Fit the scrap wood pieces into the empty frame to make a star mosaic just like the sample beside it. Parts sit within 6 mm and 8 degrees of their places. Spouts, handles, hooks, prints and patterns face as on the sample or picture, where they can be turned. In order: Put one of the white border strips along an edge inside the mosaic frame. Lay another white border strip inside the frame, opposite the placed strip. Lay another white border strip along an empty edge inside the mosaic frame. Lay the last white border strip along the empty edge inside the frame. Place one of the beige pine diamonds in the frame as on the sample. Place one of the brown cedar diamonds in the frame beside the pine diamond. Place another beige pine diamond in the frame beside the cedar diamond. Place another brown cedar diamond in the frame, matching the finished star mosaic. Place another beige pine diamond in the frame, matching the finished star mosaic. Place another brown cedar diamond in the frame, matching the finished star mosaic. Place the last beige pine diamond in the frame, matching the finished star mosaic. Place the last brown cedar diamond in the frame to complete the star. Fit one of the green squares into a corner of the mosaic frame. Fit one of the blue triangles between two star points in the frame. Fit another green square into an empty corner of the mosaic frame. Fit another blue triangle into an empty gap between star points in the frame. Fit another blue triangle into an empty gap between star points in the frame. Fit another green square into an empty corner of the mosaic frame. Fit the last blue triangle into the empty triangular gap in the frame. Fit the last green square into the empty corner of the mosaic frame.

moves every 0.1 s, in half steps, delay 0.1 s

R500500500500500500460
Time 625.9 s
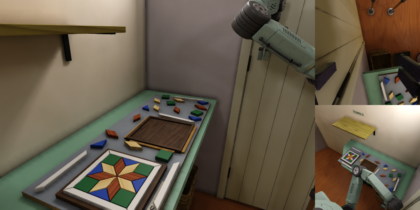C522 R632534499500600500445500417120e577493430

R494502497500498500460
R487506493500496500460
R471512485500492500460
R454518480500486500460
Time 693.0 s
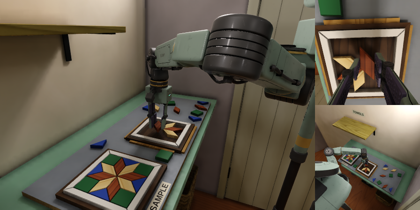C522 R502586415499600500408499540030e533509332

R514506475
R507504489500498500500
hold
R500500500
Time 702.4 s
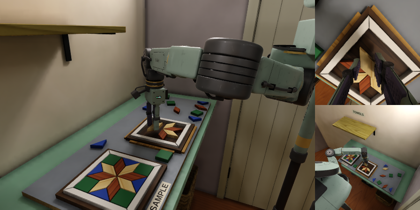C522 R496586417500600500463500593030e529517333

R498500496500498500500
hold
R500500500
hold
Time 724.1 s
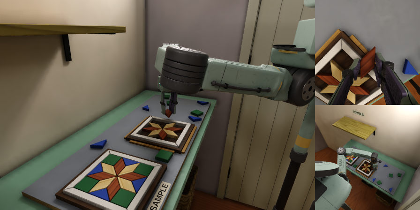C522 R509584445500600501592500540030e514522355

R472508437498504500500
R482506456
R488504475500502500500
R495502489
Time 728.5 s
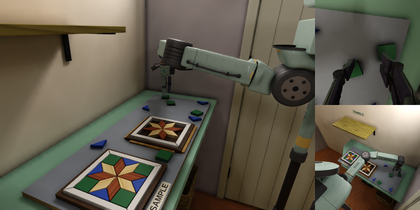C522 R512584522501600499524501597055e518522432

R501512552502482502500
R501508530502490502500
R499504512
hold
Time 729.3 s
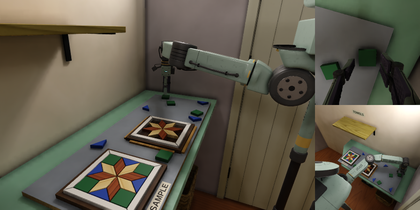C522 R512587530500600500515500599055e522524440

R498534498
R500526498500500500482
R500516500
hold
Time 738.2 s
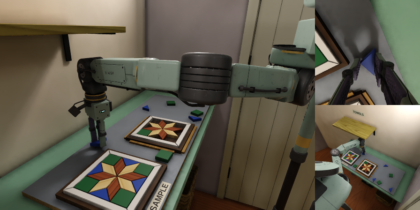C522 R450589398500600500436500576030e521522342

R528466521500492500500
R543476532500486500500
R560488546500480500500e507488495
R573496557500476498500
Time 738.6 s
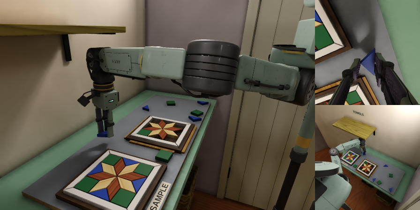C522 R459584405499600500428499570030e523517341

R581500562500472498500
R581502562500472498500
R582504564500472498500
R579506562500474498500
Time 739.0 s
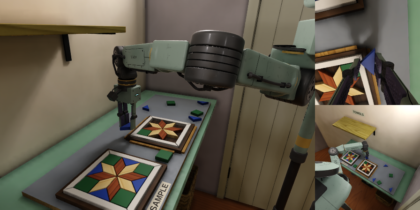C522 R477584419499600500415500553030e523513342

R569508553500478498500
R558508544502480500500
R539506530502486500500
R522504518500492498500
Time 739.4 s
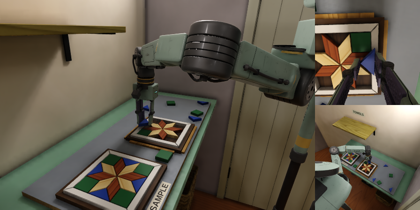C522 R489586428499600500408499540030e522510345

R509502507
hold
R500500500
hold
hold
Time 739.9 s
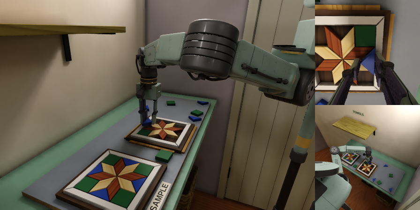C522 R490586429500600500408500539030e522510346

hold
R498504500
R498508500
R500512500
R500512500
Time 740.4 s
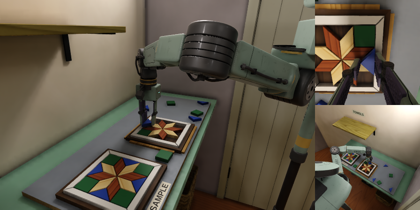C522 R490588429500600500408500539030e522511346

R500510500
R500508500
hold
hold
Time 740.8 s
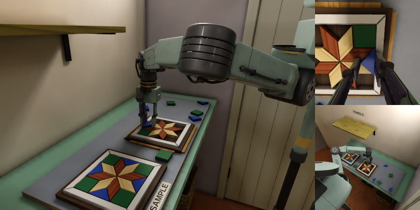C522 R490589429500600500408500539030e521512346

hold
R500500500500500500510
R500500500500500500506
hold
hold
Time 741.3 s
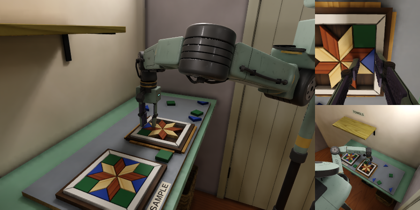C522 R490589429500600500408500539036e521512346

hold
hold
R500490500
R500480502
R503472508500504502500
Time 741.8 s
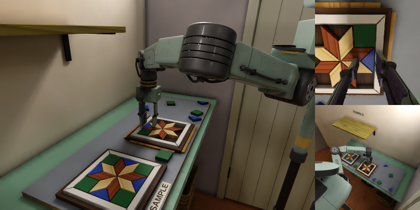C522 R490587429500600500408500539036e522511346

R508470521500508500518
R514478539500516500500
R521490556500524500500
R527496573500532500500e471510554
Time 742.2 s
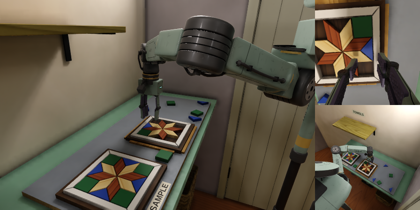C522 R493583438500600500413500549051e519509352

R529500581500536500500
R532500585500538500500
R534500588500538500500
R532500587502536500500
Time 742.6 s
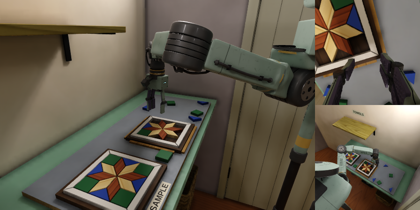C522 R500582456500600499430500572054e513511367

R532502585502536500500
R532500585500538500500
R532500583500536500500
R532500585502538500500
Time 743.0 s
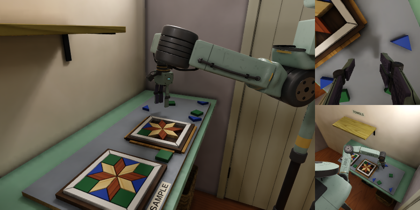C522 R506583472500600499450501587054e510512381

R532502585502538500500
R532506587500536500500
R532510583500536500500
R527512573502532500500
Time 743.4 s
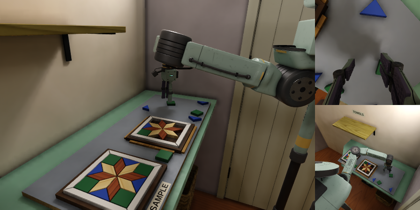C522 R514584494500600499479501598054e510516404

R523514560502526500500
R514510541502518500500
R510506525502510502500
R503502510
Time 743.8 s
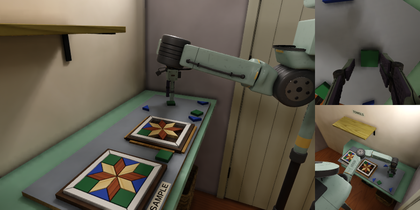C522 R518586503500600500494500600054e511518414

R502502504500502500500
hold
R500500498
R500502498
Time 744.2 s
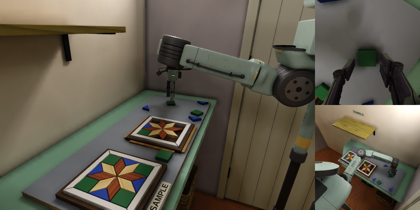C522 R518586504500600500495500600054e511518414

R500516500
R500530500
R500532498
R500526500502500500482e496518500
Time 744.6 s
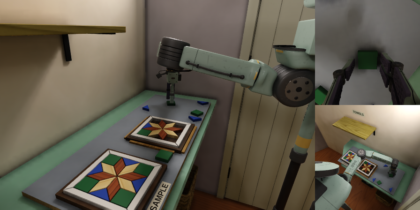C522 R518591504500600500495500600054e511520414

R500516500e496516498
hold
hold
R500500500
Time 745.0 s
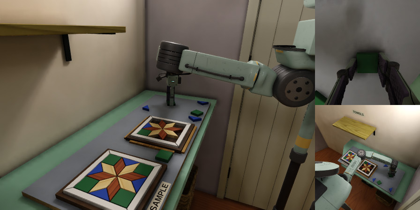C522 R518593504500600500495500600044e510523414

hold
hold
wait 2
R500490500
R500478500
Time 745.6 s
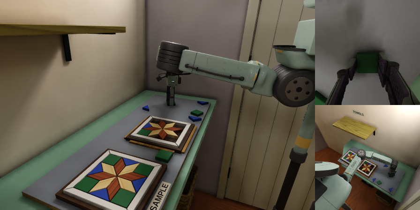C522 R518593504500600500495500600044e510523414

R499466494
R493464485498502500500
R487466467498506500500
R483476446500512500500
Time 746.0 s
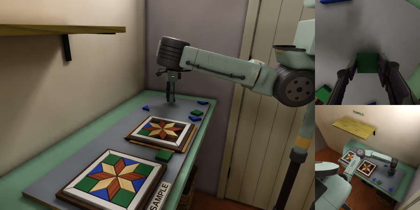C522 R517585500500600500497500600044e510518410

R475486423500516498500
R468496409500518498500
R467500405500520500500
R465502398498522500500
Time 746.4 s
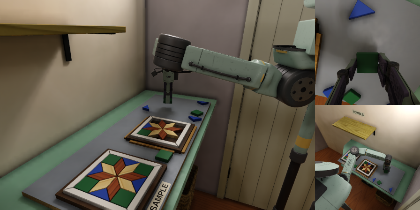C522 R511584484500600501509499600044e508517396

R465500398498520500500
R465502398498520500500
R465504398498522500500
R465508400498520500500e518518409
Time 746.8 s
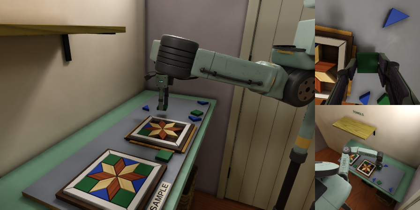C522 R503584458499600500527500596044e511517368

R470508415500518500500e522516418
R476510432500514498500e520512440
R484508452498510500500
R491506471498506500500
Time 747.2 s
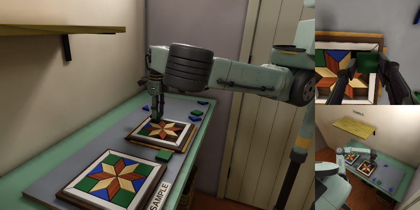C522 R498586443500600501537499593044e515520354

R495502487
R498500496
hold
hold
R500504502
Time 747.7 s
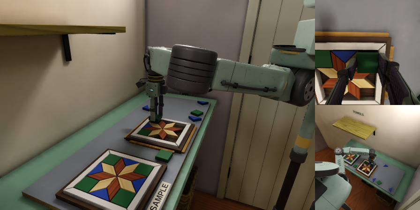C522 R497586441500600500538500592044e516520353

R500508504500502500500
R500510504
R500510502
R500510500
